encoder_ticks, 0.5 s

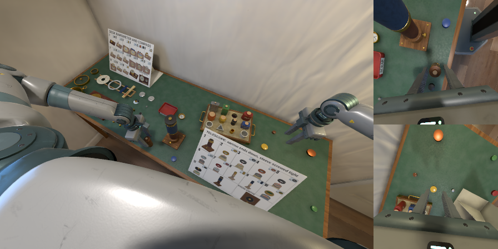R joints 65 57 -84 104 -107 78 -51, 557 -357 178, 1 0 -100, -99 -15 -1, 41. L joints 61 70 -113 126 49 -49 -11, 341 342 72, 2 -16 -99, -98 -17 0, 52. Torso joints 884. Base. Camera 117 23 812, 47 17 -87, 34 -94 0
2791,2696,1090,3230,831,2940,1471,41,2742,2847,761,3476,2610,1488,1921,52,884,0,0,2048

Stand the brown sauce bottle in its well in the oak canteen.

2791,2696,1090,3230,831,2940,1470,41,2742,2846,761,3475,2612,1488,1920,25,884,0,0,2048
